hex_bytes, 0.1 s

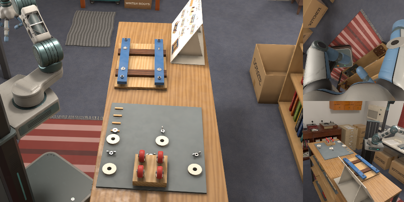R -754 1203 1918, 1 100 -3, 100 -1 2, 28, tips 0 -23 127, 124 0 138, 0 24 128, -124 0 138. Base. Camera 1308, 2 67 75, 100 -2 0

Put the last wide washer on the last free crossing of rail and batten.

800800800800800800D3380080080080080080080080080080080080084D7FE75C
